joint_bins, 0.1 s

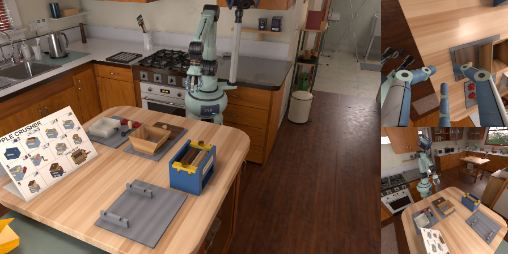R joints 27 -8 125 4 40 48, 356 -174 1141, 28 -14 -95, 19 -96 20, 40, tips 0 -28 146, 24 14 147, -25 14 147. Torso joints 307. Base. Camera 2008 -443 1845, -86 13 -50, 16 99 -1

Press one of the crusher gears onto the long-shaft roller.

128 128 128 128 128 128 72 128 128 128 128 128 128 128 128 128 128 120 117 126
